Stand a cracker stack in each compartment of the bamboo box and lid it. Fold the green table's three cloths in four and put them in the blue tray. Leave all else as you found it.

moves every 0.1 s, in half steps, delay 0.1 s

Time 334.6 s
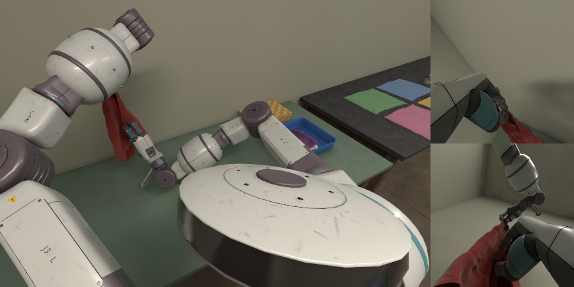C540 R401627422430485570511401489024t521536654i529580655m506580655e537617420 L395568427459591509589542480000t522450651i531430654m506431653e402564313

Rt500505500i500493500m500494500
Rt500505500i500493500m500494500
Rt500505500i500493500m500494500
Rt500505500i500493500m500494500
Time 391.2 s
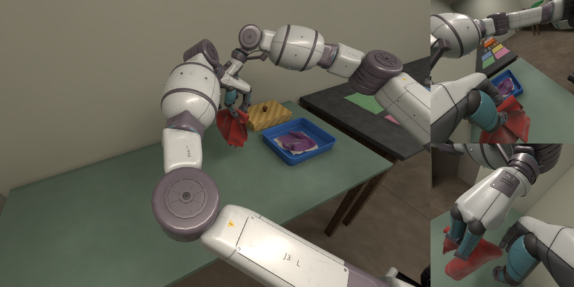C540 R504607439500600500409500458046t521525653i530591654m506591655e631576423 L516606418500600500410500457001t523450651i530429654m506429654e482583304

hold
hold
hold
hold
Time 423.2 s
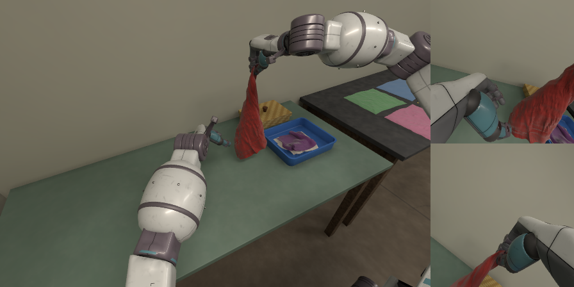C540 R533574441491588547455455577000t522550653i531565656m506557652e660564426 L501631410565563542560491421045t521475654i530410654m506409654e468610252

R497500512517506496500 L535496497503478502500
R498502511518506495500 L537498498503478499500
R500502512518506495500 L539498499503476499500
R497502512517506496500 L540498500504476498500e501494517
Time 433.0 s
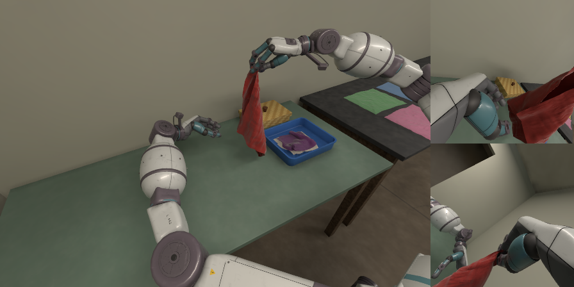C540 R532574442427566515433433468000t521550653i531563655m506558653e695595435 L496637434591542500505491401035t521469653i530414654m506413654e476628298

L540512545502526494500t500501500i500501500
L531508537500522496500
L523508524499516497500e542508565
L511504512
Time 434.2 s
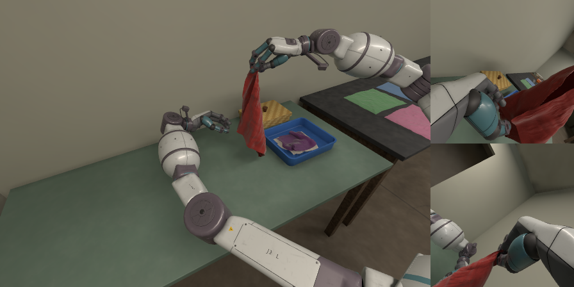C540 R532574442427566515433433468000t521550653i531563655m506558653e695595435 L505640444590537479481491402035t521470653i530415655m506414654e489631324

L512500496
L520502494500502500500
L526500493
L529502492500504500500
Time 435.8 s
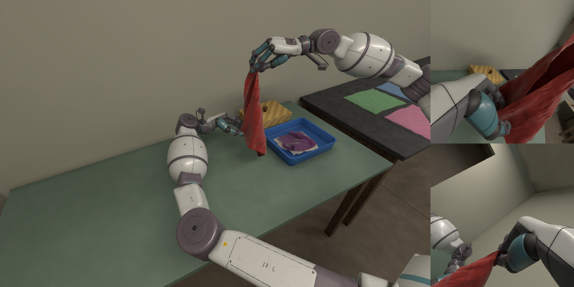C540 R532574441427566515433433468000t521550653i531563655m506558653e695595435 L522640438589537475477491403035t521470653i530415655m506414654e485636316

hold
hold
hold
hold
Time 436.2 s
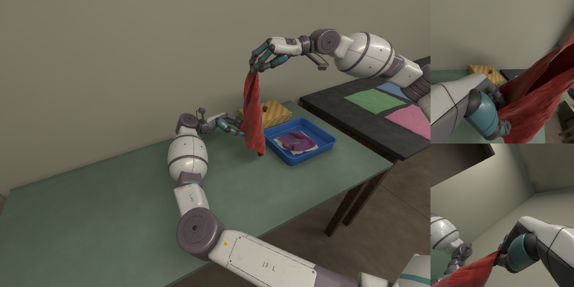C540 R532574441427566515433433468000t521550653i531563655m506558653e695595435 L522640438589537475477491403035t521470653i530415655m506414654e485636316

hold
hold
Lt500497500i500503500m500502500
Lt500496500i500505500m500504500
Lt500496500i500505500m500504500
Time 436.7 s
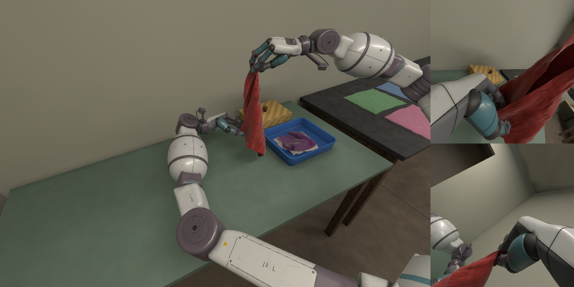C540 R532574441427566515433433468000t521550653i531563655m506558653e695595435 L522641438589537475477491403032t521468653i530416655m506415654e485636316

Lt500496500i500505500m500504500
Lt500496500i500505500m500504500
Li500505500m500504500
Lt500496500i500505500m500504500
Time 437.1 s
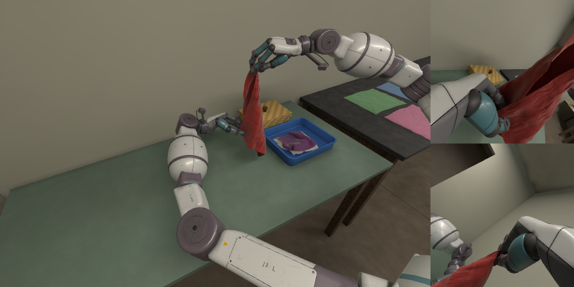C540 R532574441427566515433433468000t521550653i531563655m506558653e695595435 L523641438589537475477491403021t522463653i530423655m506421654e485636316

Lt500496500i500505500m500504500
Lt500496500i500506500m500504500
Lt500496500i500506500m500504500
Lt500496500i500506500m500504500
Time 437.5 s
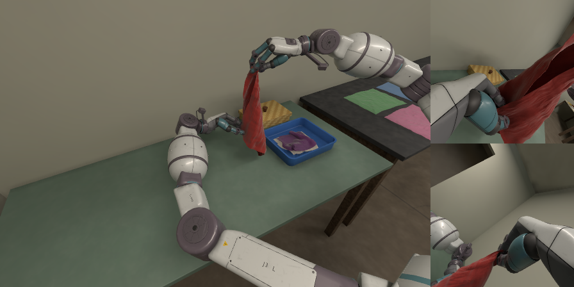C540 R532574441427566515433433468000t521550653i531563655m506558653e695595435 L522640438589537475477491403011t522459653i530429655m506426654e485636316

Lt500496500i500506499m500504500
Lt500496500i500506499m500504500
Lt499496500i500505499m500504500
Lt499496500i500504500m500505500
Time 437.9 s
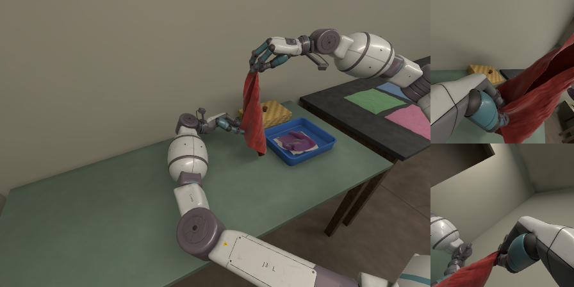C540 R532574441427566515433433468000t521550653i531563655m506558653e695595435 L522640438589537475477491403001t522455653i530436655m506431654e485636316

Lt500494500m500505500
Lt500493499m500505500
Lt500492499m500505500
Lt501492498i499506498m500501499
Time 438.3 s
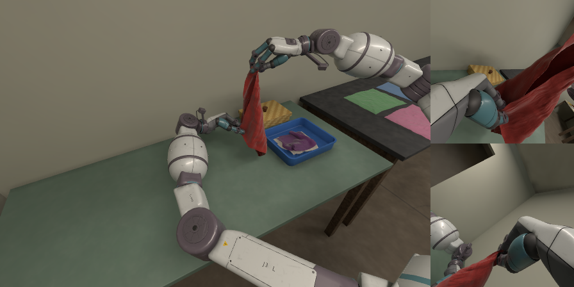C540 R532574441427566515433433468000t521550653i531563655m506558653e695595435 L522640438589537475477491403000t521453654i530436655m506437655e485636316

Lt502482494i499513495m500504497
Lt503473490i499519492m501507496
Lt504470488i499521491m501508496
hold
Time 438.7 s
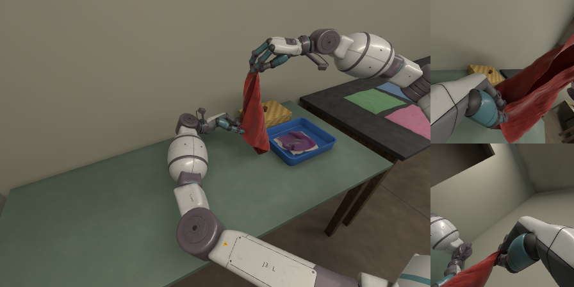C540 R532574441427566515433433468000t521550653i531563655m506558653e695595435 L522640438589537475477491403000t521450654i534438655m506438654e485636316

hold
hold
hold
hold
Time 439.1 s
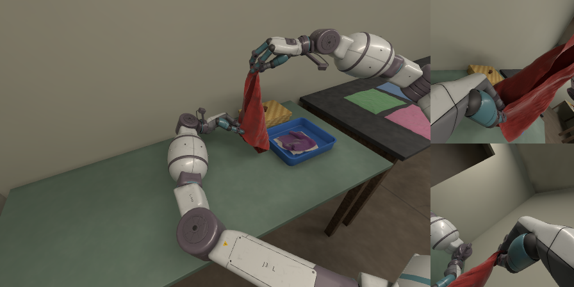C540 R532574441427566515433433468000t521550653i531563655m506558653e695595435 L523640438589537475477491403000t518449653i526436655m506439653e485636316

hold
hold
hold
hold
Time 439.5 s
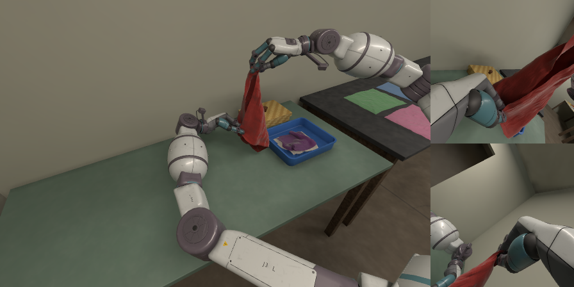C540 R532574441427566515433433468000t521550653i531563655m506558653e695595435 L522640438589537475477492403000t518449653i526436655m506439653e485636316

hold
hold
hold
hold
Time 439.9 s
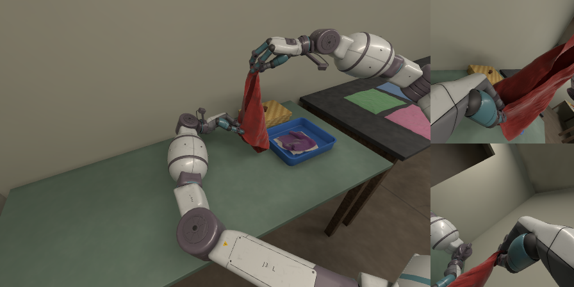C540 R532574441427566515433433468000t521550653i531563655m506558653e695595435 L522640438589537475477492403000t518449653i526436655m506439653e485636316

hold
hold
hold
hold
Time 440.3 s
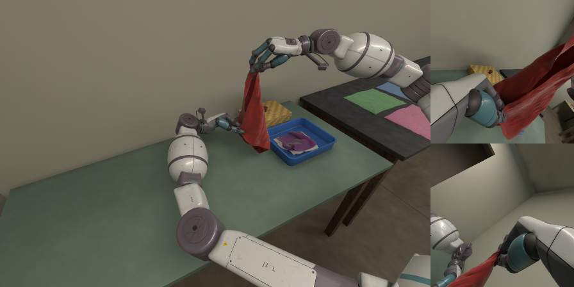C540 R532574441427566515433433468000t521550653i531563655m506558653e695595435 L522640438589537475477492403000t518449653i526436655m506439653e485636316

hold
hold
hold
hold
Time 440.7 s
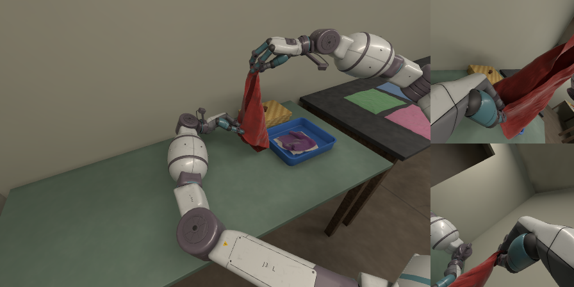C540 R532574441427566515433433468000t521550653i531563655m506558653e695595435 L522640438589537475477492403000t518449653i526436655m506439653e485636316

hold
hold
hold
hold
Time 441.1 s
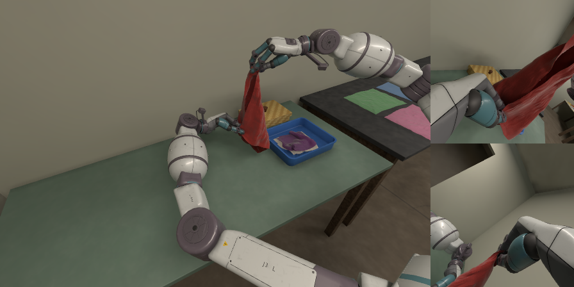C540 R532574441427566515433433468000t521550653i531563655m506558653e695595435 L522640438589537475477492403000t518449653i526436655m506439653e485636316

hold
hold
hold
hold
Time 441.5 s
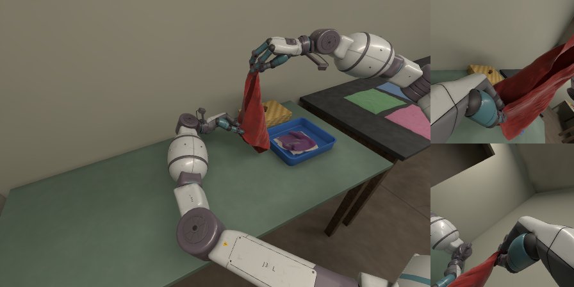C540 R532574441427566515433433468000t521550653i531563655m506558653e695595435 L522640438589537475477492403000t518449653i526436655m506439653e485636316

hold
hold
hold
hold
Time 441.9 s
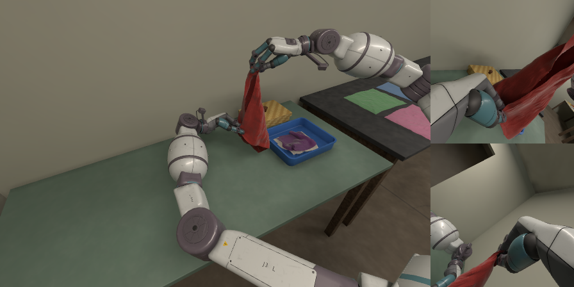C540 R532574441427566515433433468000t521550653i531563655m506558653e695595435 L522640438589537475477492403000t518449653i526436655m506439653e485636316

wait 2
L498500499
R500502500499502497500 L493498496501498503500
R501506503497504493500e503478495 L485494493502496508500
R501510503493508488500 L474488488503492514500
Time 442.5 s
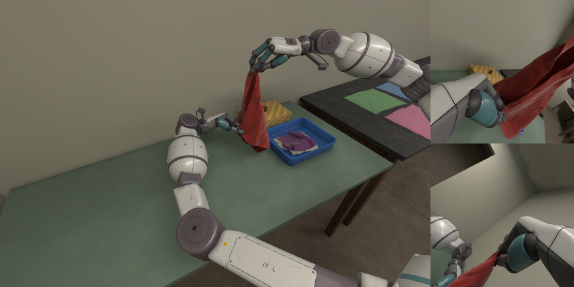C540 R532574442427567516432433469000t521550653i531563655m506558653e695594435 L522641438589538476477491403000t518449653i526436655m506439653e484636315

R501514503493510486500 L466482483505490518500
R501518503491512485500 L460480481506488520500
R498518506489512484500 L460480481508486522500
R500520507489514481500 L460482481506486523500e474462455
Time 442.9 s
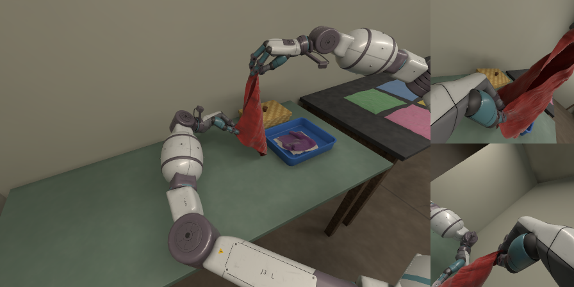C540 R533578442435574516425438477000t521550653i531563655m506558653e695587433 L515638435586549483485492401000t518449653i526436655m506439653e480631308

R500520507489514481500 L458480480506486523500
R501518506489514484500 L460478481505486522500
R501520506489514484500e491470492 L461478482505486522500
R500520507488514485500e492466490 L463476483505488522500
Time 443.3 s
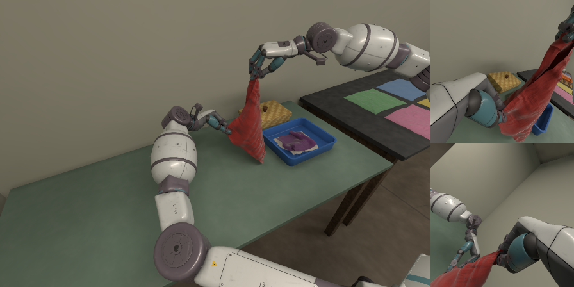C540 R533582444446583515416447490000t521550653i531563655m506558653e694581432 L506634432578562494496495400000t518449653i526436655m506439653e475624299

R500522507485514486500e490476494 L463472483504488524500
R501522506485514486500e487490499 L468470484504486524500
R503524507487516487500e485508505 L471468486504486524500t507472489
R502522508486516489500e486504503 L470468488504486524500
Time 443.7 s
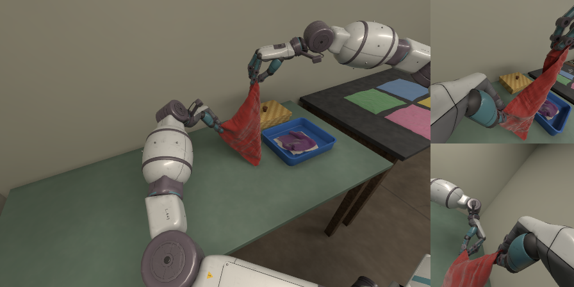C540 R534587445457590512410456503000t521550653i531563655m506558653e691576431 L498629429567574503506499400000t518450653i526436655m506439653e473617291

R500524507486516489500 L472464489502488523500
R501522506485516490500 L473460487502488523500
R501522506485516490500 L475460487502486523500
R503522507485516490500 L477458488501486524500e499454480
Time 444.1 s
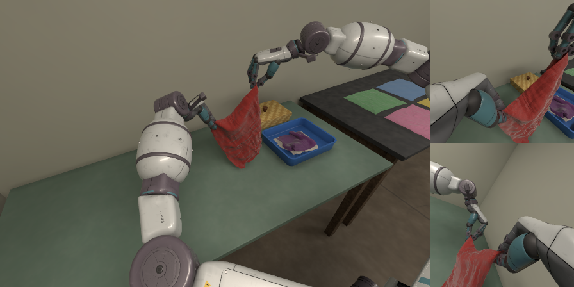C540 R534593446465594506408465518000t521550653i531563655m506558653e689576431 L491622427553584510515502401000t518450653i526436655m506439652e471610285

R501522506484516492500 L478458490501486524500e500454481
R502524508484516492500e491506503 L478458490501486524500e499456483
R502524508485516493500e487518509 L479458491502486523500e503460485
R500524507487516491500 L479458491500488522500
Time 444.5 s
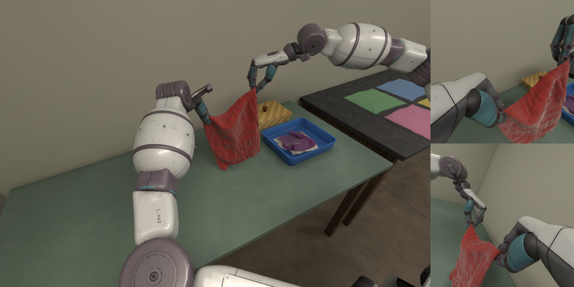C540 R535598448472596498410475534000t522550653i531563655m506558653e686577431 L485613424535592517526508404000t518450654i526436655m506439652e471599280

R501524506487516491500 L479464491500488522500
R501520503487514494500 L484468492500490519500
R502514504491510496500 L485472493500490514500
R502510504493508496500 L491480496500494512500
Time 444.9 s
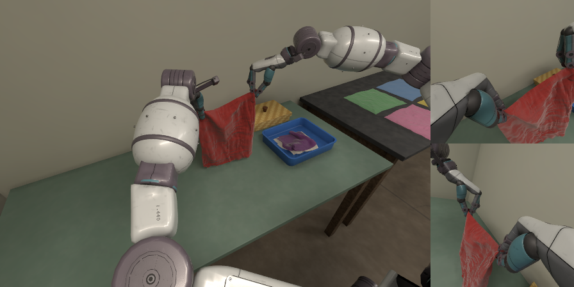C540 R536602448476597492412482545000t522550653i531563655m506557653e684577432 L481606423522596519531512406000t518450654i526436655m506440652e472594278

R501508503495506497500 L494488498499496509500
R499504502 L496496500500498504500
hold
hold
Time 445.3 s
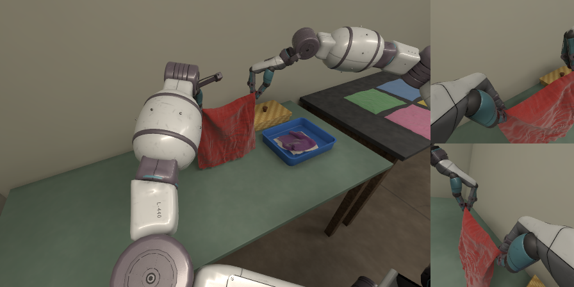C540 R536604449478597489414486549000t522550653i531563655m506557653e684577432 L479603423515597520534514407000t518450654i526436655m506440652e472592278

hold
hold
hold
hold
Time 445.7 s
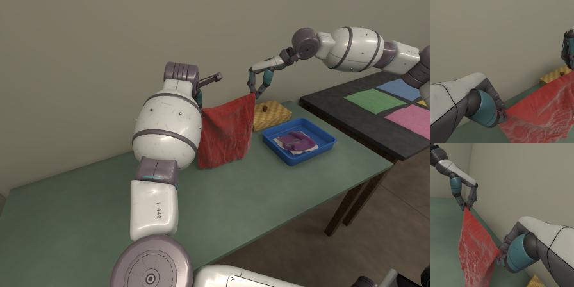C540 R536604449478597489414486549000t522550653i531563655m506557653e684577432 L479603422515597520534514407000t518450654i526436655m506440652e472592278

hold
hold
hold
hold
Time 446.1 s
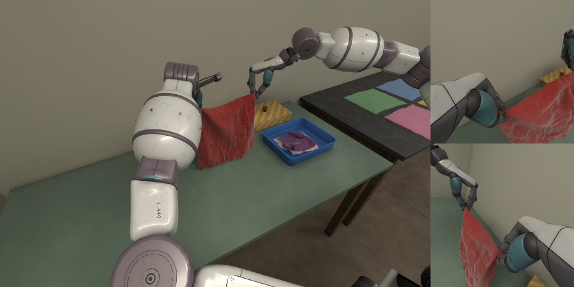C540 R536604449478597489414486549000t522550653i531563655m506557653e684577432 L479603422515597520534514407000t518450654i526436655m506440652e472592278

hold
hold
hold
hold
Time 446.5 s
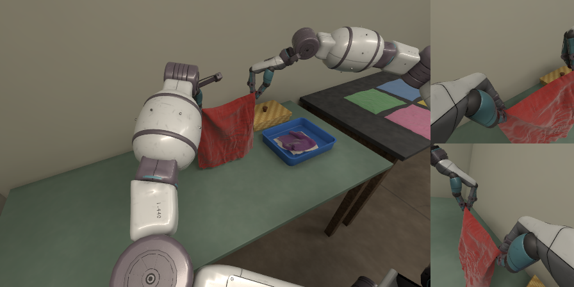C540 R536604449478597489414486549000t522550653i531563655m506557653e684577432 L479603422515597520534514407000t518450654i526436655m506440652e472592278

hold
R503500495500502500500 L503500495
R505500492500504500500 L504500491
R508500484500506500500 L506500483
R512500477500508500500 L508500477
R516502472498512499500e516500498 L512500470499500502500e497496472
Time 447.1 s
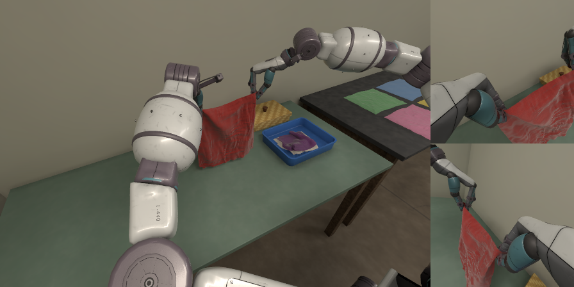C540 R537604447477597490415486551000t522550653i531563655m506557653e685576431 L480603421515597520534514407000t518450654i526436655m506440652e472592276

R517502466498514499500e516508501 L514500466e497496467
R519502462500514500500e517504499 L517500463e497498465
R519500462500514500500 L515502462499502502500
R520500461500516500500e513500499 L514502459
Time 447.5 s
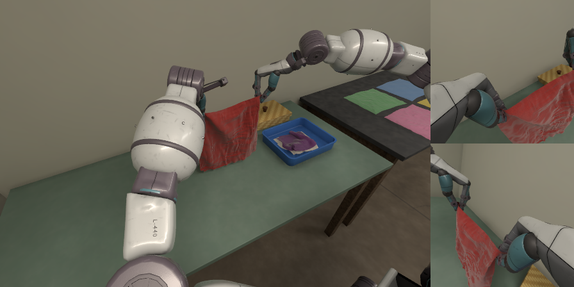C540 R540605441477597491420486559000t522550653i531563655m506557653e689577431 L483604414514597520534514407000t518450654i526436655m506440652e471592270

R520502461500516500500e512512503 L516502460
R522504462500514500500e512506500 L516502460
R521504464498514499500e507496497 L518502461499500502500
R519502462498516499500e504502500 L516500460
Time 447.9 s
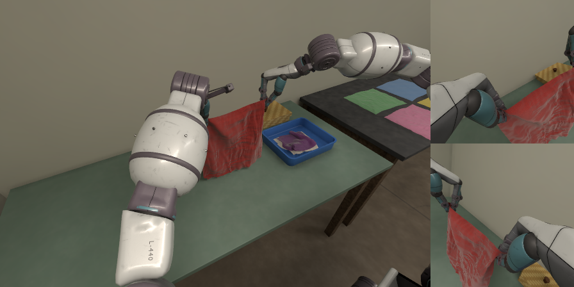C540 R545605433475597494428485567000t522550653i531563655m506557653e692578431 L486604405514597520533514407000t518450654i526436655m506440652e470593262

R520502461501516498500e497512505 L516500460
R520502461501514498500 L515504462
R519504462498514499500 L517504463499502502500
R518506464498514499500 L515508462
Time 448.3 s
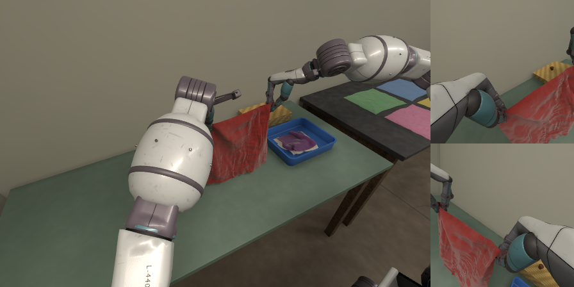C540 R549605425475597497436485575000t522550653i531563655m506557653e692579431 L489605397513597520533515407000t518450654i526436655m506440652e470594254

R517510466500512500500 L514510464
R514516471501508498500 L512516470
R511520479499504497500 L511518479
R507520485 L507518485
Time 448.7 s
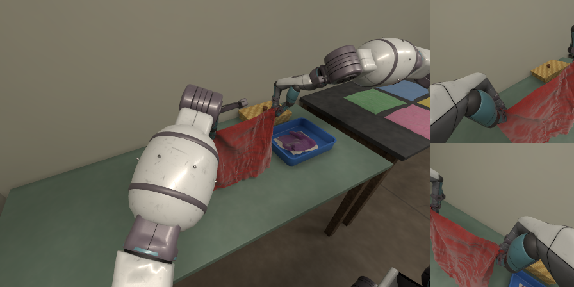C540 R553607418475597499442485580000t522550653i531563655m506557653e692578431 L492607389512597519533515407000t518450654i526436655m506440652e470596248

R506518490 L504516491
R504512493e506498499 L503512492
R500508496 L503510495
hold
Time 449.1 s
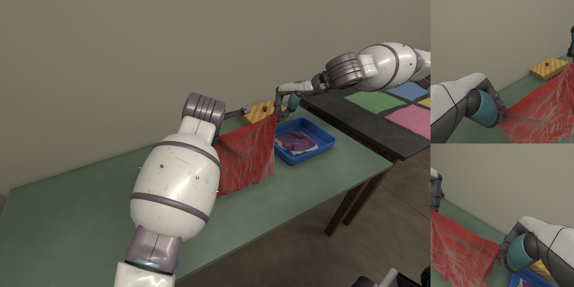C540 R554611415475597499443486581000t522550653i531564655m506557653e693578431 L493610387512597519533514407000t518450654i526436655m506440652e470598245

hold
R502500501
hold
hold
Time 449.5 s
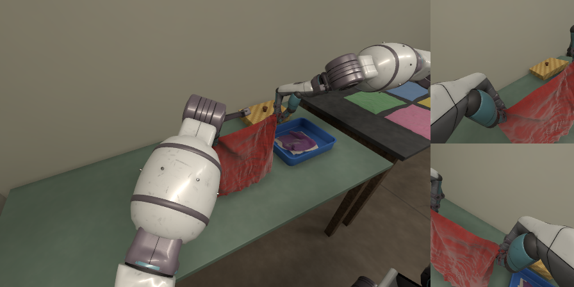C540 R554612415476597499443486581000t522550653i531564655m506557653e693578431 L493611387512597519533514407000t518450654i526436655m506440652e470598244

hold
R498500499
hold
R498502503 L498502503
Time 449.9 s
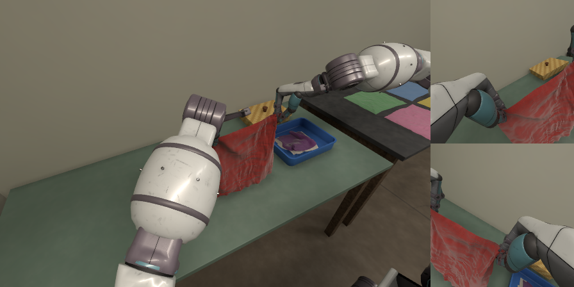C540 R554611415476597499443486581000t522550653i531564655m506557653e693578431 L493611387512597519533514407000t518450654i526436655m506440652e470598244

R496504509 L496504509497500501500
R493510519 L491510518e500492519
R486514529498500499500 L487514527e499494523
R485518535497500498500 L483518534498500499500e499496528
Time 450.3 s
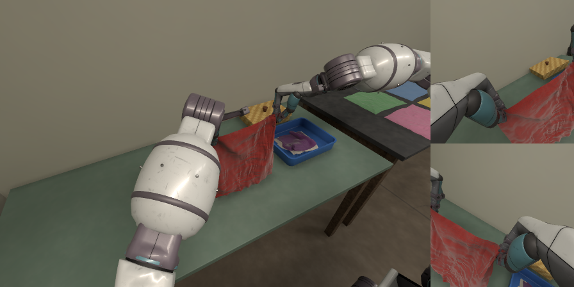C540 R554612417476597499443486581000t522550653i531564655m506557653e693579431 L493612388512598518533513406000t518450654i526436655m506440652e470598246

R483520537497502498500 L483522537497500498500
R483522537 L483522537
R483524534498500499500e492508505 L485524535497500501500
R484528532 L484526532
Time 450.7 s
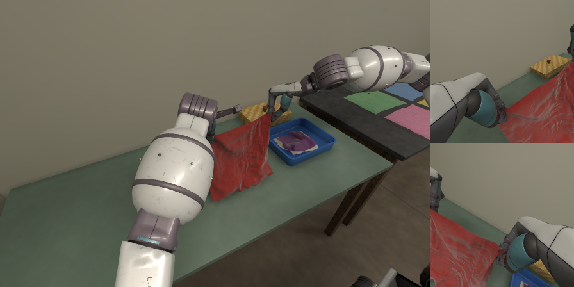C540 R550617424477597497443489581000t522550653i531564655m506557653e690582432 L489616396514598516533511406000t518450654i526436655m506440652e469597253

R485526531498500499500 L485526531497500501500
R487532532 L485532531
R485530531497500501500 L484530532
R485532531 L487530532500500500500
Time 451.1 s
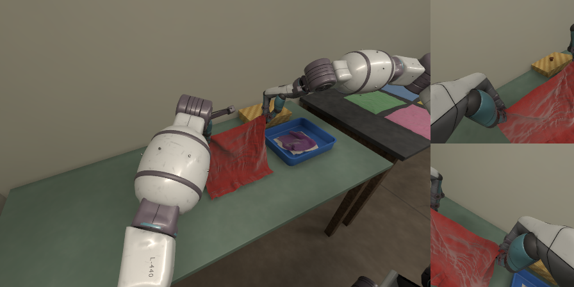C540 R547622431478597496442491581000t522550653i531564655m506557653e688585434 L486622403514598514533509406000t518450654i526436655m506440652e469599259

R486530529498500499500 L486530529498500499500
R486530529 L486532529
R485530531e491510503 L484532528
R487532532 L486532529499498502500
